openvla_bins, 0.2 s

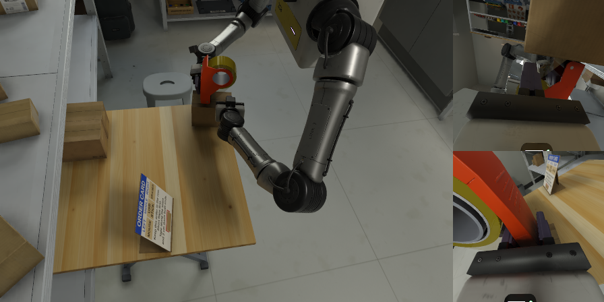R -82 -225 1175, -2 82 -57, -98 8 16, 30. L 9 -174 1170, -2 -57 82, -100 -5 -6, 0. Base. Camera 1079, 7 -60 -80

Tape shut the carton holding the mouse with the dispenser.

131 127 128 128 115 137 0 106 138 115 128 128 128 0 128 128 128
